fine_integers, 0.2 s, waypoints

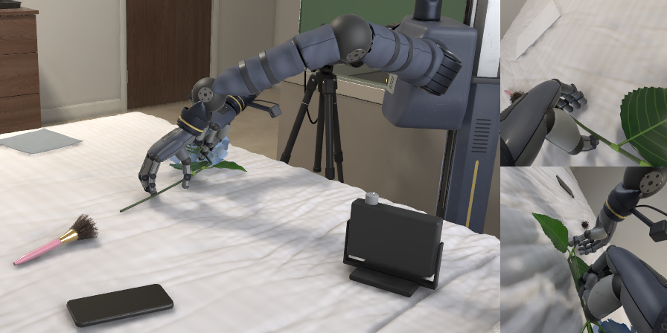R 608 310 53, 40 18 -90, 32 89 32, 0, tips 21 44 80, 17 47 124, 6 43 74, -10 40 66, -23 39 60. L 667 448 24, -11 -3 -99, -97 -23 12, 55, tips 15 -12 124, 21 -82 125, 4 -82 125, -12 -82 122, -27 -84 109. Camera 475 1864 547, 1 -95 -31, -100 -3 5
60789,31022,5259,5396,26953,3698,0,2116,4437,8022,1735,4681,12420,593,4338,7397,-979,4007,6644,-2252,3888,5952,66663,44765,2397,23931,-18845,-1024,5536,1506,-1173,12411,2100,-8203,12527,408,-8215,12534,-1244,-8243,12162,-2750,-8417,10908

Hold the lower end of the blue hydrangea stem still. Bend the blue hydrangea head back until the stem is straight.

60401,30799,5059,5430,26963,3572,0,2214,4423,8107,1685,4771,12476,602,4359,7441,-981,4007,6634,-2234,3861,5942,66671,44751,2397,24950,-17518,-981,5454,1520,-1144,12413,2096,-8187,12555,407,-8202,12486,-1249,-8341,12160,-2748,-8421,10906
